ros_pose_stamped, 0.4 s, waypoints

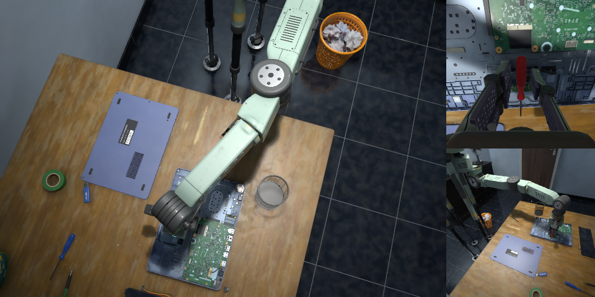R 627 -604 31, 3 -3 -100, 71 -70 4, 27. Camera 737 -540 1067, -23 12 -97, 47 88 0
pose: {position: {x: 0.6272, y: -0.6036, z: 0.0314}, orientation: {x: 0.923, y: 0.384, z: 0.008, w: 0.019}}
gripper: {position: 0.0271}

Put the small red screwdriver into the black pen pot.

pose: {position: {x: 0.6272, y: -0.6036, z: 0.0294}, orientation: {x: 0.923, y: 0.384, z: 0.008, w: 0.020}}
gripper: {position: 0.0092}
